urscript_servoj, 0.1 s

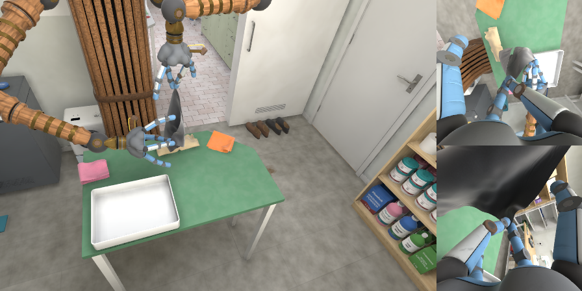R joints 37 68 -121 94 17 23 114, 611 147 1095, 7 98 -17, 96 -2 28, 0, tips 0 -10 182, 115 0 177, 0 7 182, -116 0 177. L joints 58 98 -85 135 98 -88 -68, 493 206 1303, 1 0 -100, 82 58 0, 0, tips 0 -1 179, 116 0 177, -5 -12 184, -115 0 177. Torso joints 554. Base. Camera 1378 15 1860, -64 30 -70, 34 94 9
servoj([0.6459, 1.1895, -2.1045, 1.6452, 0.2939, 0.3948, 1.9982]) # right
rq_move(255) # right
set_thumb([0.000, -0.010, 0.182]) # right
set_index([0.115, 0.000, 0.177]) # right
set_middle([0.000, 0.007, 0.182]) # right
set_ring([-0.116, 0.000, 0.177]) # right
servoj([1.0199, 1.7022, -1.4844, 2.3483, 1.7146, -1.5374, -1.1931]) # left
rq_move(255) # left
set_thumb([0.000, -0.001, 0.179]) # left
set_index([0.116, 0.000, 0.177]) # left
set_middle([-0.005, -0.012, 0.184]) # left
set_ring([-0.115, 0.000, 0.177]) # left
set_torso([0.554])
set_base([0.000, 0.000, 0.0000])

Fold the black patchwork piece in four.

servoj([0.7366, 1.1791, -2.0901, 1.7672, 0.2986, 0.2075, 1.9237]) # right
set_thumb([0.000, 0.012, 0.168]) # right
set_middle([0.000, -0.023, 0.164]) # right
set_ring([-0.115, 0.000, 0.177]) # right
servoj([1.0194, 1.6978, -1.4941, 2.3369, 1.7033, -1.5360, -1.2045]) # left
set_thumb([0.000, -0.016, 0.169]) # left
set_index([0.115, 0.000, 0.177]) # left
set_middle([0.000, 0.021, 0.163]) # left
